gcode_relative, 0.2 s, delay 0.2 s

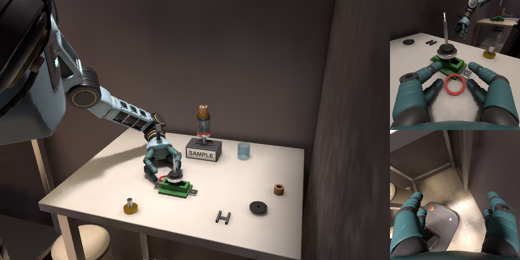R 280 -192 818, 49 38 -78, 46 -88 -14, 112, tips 19 -66 131, 19 66 131, -19 66 131, -19 -66 131. L 354 245 889, -12 -95 -29, -99 12 0, 46, tips 19 31 131, 19 -31 131, -19 -31 131, -19 32 131. Base. Camera 139 -546 1401, 34 84 -42, 93 -38 -2

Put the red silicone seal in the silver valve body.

T2 G91 G1 X0.0 Y0.0 Z0.0 A0.0 B0.0 C0.0 S46.0
